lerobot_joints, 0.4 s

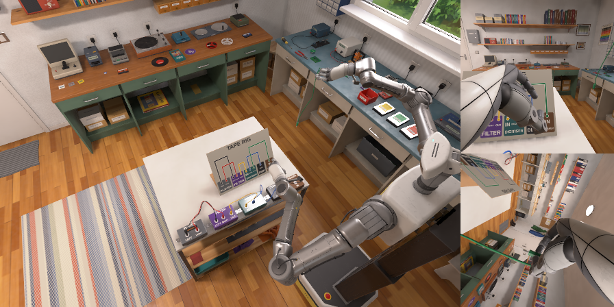R joints 79 61 -47 102 79 -40 -56, 786 -140 571, 93 12 -36, -12 99 2, 0, tips 19 44 122, 18 67 124, 7 49 68, -11 47 60. L joints 5 64 -23 136 15 -38 88, 562 251 252, 38 -60 -71, -92 -15 -37, 14, tips 16 -29 122, 17 -73 124, 7 -47 80, -11 -44 71. Torso joints 801. Base. Camera 20 886 1408, 53 -31 -79, -52 -85 -2
{"right_j1.pos": 79.4, "right_j2.pos": 61.0, "right_j3.pos": -46.8, "right_j4.pos": 101.7, "right_j5.pos": 78.9, "right_j6.pos": -40.0, "right_j7.pos": -56.1, "right_grip.pos": 0, "right_thumb_x.pos": 18.6, "right_thumb_y.pos": 44.3, "right_thumb_z.pos": 122.4, "right_index_x.pos": 18.1, "right_index_y.pos": 67.3, "right_index_z.pos": 124.1, "right_middle_x.pos": 7.1, "right_middle_y.pos": 48.9, "right_middle_z.pos": 67.8, "right_ring_x.pos": -10.9, "right_ring_y.pos": 47.1, "right_ring_z.pos": 60.0, "left_j1.pos": 5.1, "left_j2.pos": 64.5, "left_j3.pos": -22.6, "left_j4.pos": 136.2, "left_j5.pos": 15.4, "left_j6.pos": -38.3, "left_j7.pos": 88.0, "left_grip.pos": 14, "left_thumb_x.pos": 16.2, "left_thumb_y.pos": -29.2, "left_thumb_z.pos": 122.3, "left_index_x.pos": 17.5, "left_index_y.pos": -72.7, "left_index_z.pos": 123.9, "left_middle_x.pos": 7.1, "left_middle_y.pos": -46.9, "left_middle_z.pos": 79.8, "left_ring_x.pos": -10.8, "left_ring_y.pos": -43.7, "left_ring_z.pos": 71.2, "t1.pos": 801.0, "forward.pos": 0.0, "left.pos": 0.0, "turn_left.pos": 0.0}

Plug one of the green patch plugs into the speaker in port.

{"right_j1.pos": 79.4, "right_j2.pos": 61.0, "right_j3.pos": -46.8, "right_j4.pos": 101.7, "right_j5.pos": 78.8, "right_j6.pos": -40.0, "right_j7.pos": -56.1, "right_grip.pos": 0, "right_thumb_x.pos": 18.8, "right_thumb_y.pos": 49.8, "right_thumb_z.pos": 120.4, "right_index_x.pos": 19.1, "right_index_y.pos": 60.6, "right_index_z.pos": 121.4, "right_middle_x.pos": 7.1, "right_middle_y.pos": 48.5, "right_middle_z.pos": 67.7, "right_ring_x.pos": -10.9, "right_ring_y.pos": 46.7, "right_ring_z.pos": 60.0, "left_j1.pos": 5.1, "left_j2.pos": 64.5, "left_j3.pos": -22.6, "left_j4.pos": 136.2, "left_j5.pos": 15.4, "left_j6.pos": -38.3, "left_j7.pos": 88.0, "left_grip.pos": 14, "left_thumb_x.pos": 16.1, "left_thumb_y.pos": -28.9, "left_thumb_z.pos": 122.1, "left_index_x.pos": 17.4, "left_index_y.pos": -72.5, "left_index_z.pos": 123.7, "left_middle_x.pos": 7.0, "left_middle_y.pos": -47.0, "left_middle_z.pos": 79.1, "left_ring_x.pos": -10.8, "left_ring_y.pos": -43.7, "left_ring_z.pos": 70.9, "t1.pos": 801.0, "forward.pos": 0.0, "left.pos": 0.0, "turn_left.pos": 0.0}
